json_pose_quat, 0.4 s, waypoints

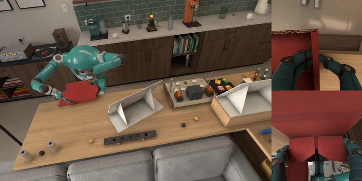R 542 5 901, -17 75 -64, -97 -23 0, 124, tips 0 -71 147, 12 69 149, -12 70 148. L 496 205 898, 0 -2 -100, -14 99 -2, 4, tips 0 12 143, 12 -11 145, -12 -9 145. Base. Camera 1511 638 1854, -73 -5 -68, 0 100 -7
{"right": {"position": [0.542, 0.005, 0.901], "rotation": [0.263, -0.709, 0.564, 0.332], "gripper": 0.124, "thumb": [0.000, -0.071, 0.147], "index": [0.012, 0.069, 0.149], "middle": [-0.012, 0.070, 0.148]}, "left": {"position": [0.496, 0.205, 0.898], "rotation": [0.001, -0.068, 0.998, -0.012], "gripper": 0.004, "thumb": [0.000, 0.012, 0.143], "index": [0.012, -0.011, 0.145], "middle": [-0.012, -0.009, 0.145]}, "base": [0.000, 0.000, 0.000]}

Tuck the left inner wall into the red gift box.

{"right": {"position": [0.542, 0.006, 0.901], "rotation": [0.263, -0.709, 0.563, 0.332], "gripper": 0.109, "thumb": [0.000, -0.062, 0.149], "index": [0.012, 0.063, 0.150], "middle": [-0.012, 0.064, 0.150]}, "left": {"position": [0.496, 0.205, 0.894], "rotation": [-0.005, -0.066, 0.997, 0.026], "gripper": 0.000, "thumb": [0.000, -0.007, 0.135], "index": [0.012, 0.003, 0.140], "middle": [-0.012, 0.004, 0.139]}}
